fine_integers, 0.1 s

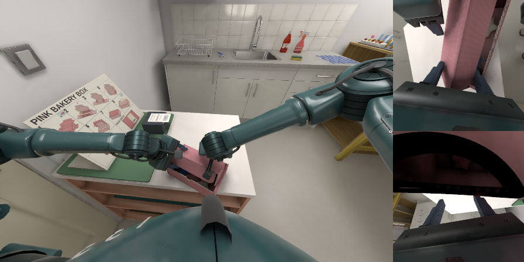R 455 -39 91, 54 -10 -84, 7 99 -8, 67. L 411 104 99, 42 -40 -82, -75 36 -56, 66. Base. Head 6 43. Camera 111 8 534, 72 7 -69, 10 -100 0
45529,-3920,9117,597,25632,-1251,6750,41118,10419,9919,-14555,24511,-8731,6613,0,0,0,997,7579

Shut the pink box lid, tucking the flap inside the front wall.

45586,-3924,9111,600,25634,-1252,6750,41264,10374,9353,-14551,24313,-8977,6547,3,-17,-1,990,7575
